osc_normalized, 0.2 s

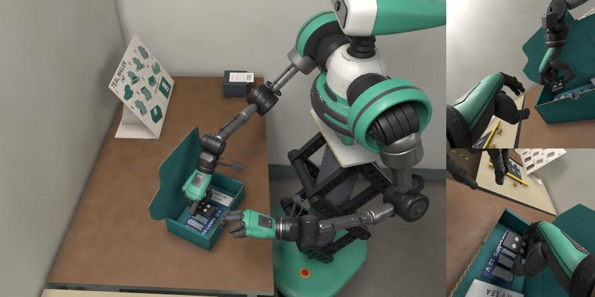R 519 116 74, -1 1 -100, 70 71 0, 22, tips 17 21 106, 17 72 108, 6 45 62, -10 42 56, -22 42 51. L 450 251 138, 67 -25 -69, -66 23 -72, 39, tips 15 -20 124, 24 -74 125, 7 -74 126, -10 -40 66, -21 -39 60. Base. Camera 569 801 1028, -13 -70 -71, -98 20 -2

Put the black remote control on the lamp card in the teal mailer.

[0.008, -0.008, -0.163, 0.000, 0.000, 0.000, 0.86, 0.000, 0.000, 0.000, 0.000, 0.000, 0.000, 0.000, 0.000, 0.000, 0.000, 0.000, 0.000, 0.000, 0.000, 0.000, 0.000, 0.000, 0.000, 0.000, 0.000, 0.000, 0.19, 0.000, 0.000, 0.000, 0.000, 0.000, 0.000, 0.000, 0.000, 0.000, 0.000, 0.000, 0.000, 0.000, 0.000, 0.000, 0.000, 0.000, 0.000]
